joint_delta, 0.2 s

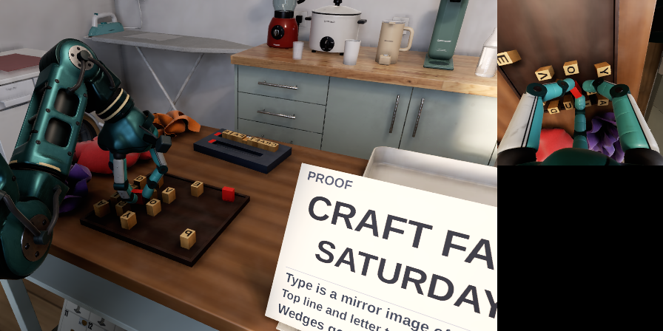R joints -24 9 120 -37 -108 -135, 406 79 47, -5 -2 -100, -77 64 3, 19, tips 0 -19 152, 12 7 150, -18 10 152. Torso joints 689. Base. Camera 1 -355 406, 79 39 -47, 45 -89 2

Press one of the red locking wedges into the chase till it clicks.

R510533521498466453485t500505498i500500500m505497497 B500500500
